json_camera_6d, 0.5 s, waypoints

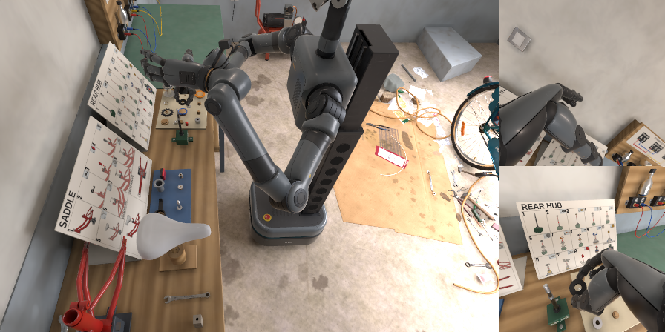R -274 -273 1172, -27 89 36, -84 -41 36, 16, tips 16 24 124, 26 69 125, 6 45 65, -13 42 57. L -219 -298 756, -46 -62 64, 89 -26 38, 96, tips 17 13 122, 29 -106 123, 6 -107 125, -18 -107 121. Base. Camera 1754, 7 -61 -79
{"right": {"position": [-0.274, -0.273, 1.172], "rotation": [-0.467, 0.207, -0.860, -0.840, -0.406, 0.359], "gripper": 0.016, "thumb": [0.016, 0.024, 0.124], "index": [0.026, 0.069, 0.125], "middle": [0.006, 0.045, 0.065], "ring": [-0.013, 0.042, 0.057]}, "left": {"position": [-0.219, -0.298, 0.756], "rotation": [0.070, -0.738, -0.672, 0.887, -0.262, 0.380], "gripper": 0.096, "thumb": [0.017, 0.013, 0.122], "index": [0.029, -0.106, 0.123], "middle": [0.006, -0.107, 0.125], "ring": [-0.018, -0.107, 0.121]}, "base": [0.000, 0.000, 0.000]}

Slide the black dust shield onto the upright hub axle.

{"right": {"position": [-0.284, -0.264, 1.131], "rotation": [-0.424, 0.232, -0.875, -0.873, -0.361, 0.327], "gripper": 0.001, "thumb": [0.017, 0.032, 0.122], "index": [0.024, 0.062, 0.123], "middle": [0.006, 0.045, 0.064], "ring": [-0.013, 0.042, 0.057]}, "left": {"position": [-0.219, -0.298, 0.757], "rotation": [0.070, -0.738, -0.672, 0.887, -0.262, 0.380], "gripper": 0.096, "thumb": [0.017, 0.013, 0.122], "index": [0.029, -0.106, 0.124], "middle": [0.006, -0.107, 0.125], "ring": [-0.018, -0.107, 0.121]}, "base": [0.000, 0.000, 0.000]}
